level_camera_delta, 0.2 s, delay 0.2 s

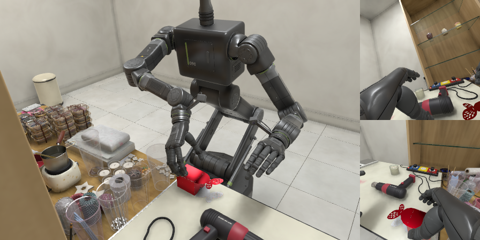R 13 528 656, 43 83 -36, -60 -4 -80, 80, tips 15 -1 124, 21 94 126, 4 94 125, -12 94 122, -27 92 108. L 167 493 568, -63 56 -54, 17 78 61, 96, tips 15 12 123, 21 -106 124, 4 -106 125, -13 -107 122, -28 -104 102. Camera 628, -2 49 87, 100 5 0

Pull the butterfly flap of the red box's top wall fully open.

R485441513500500500509t500496500i500505500m500505500r500505500l499507497 L524479481500500500500t500500500
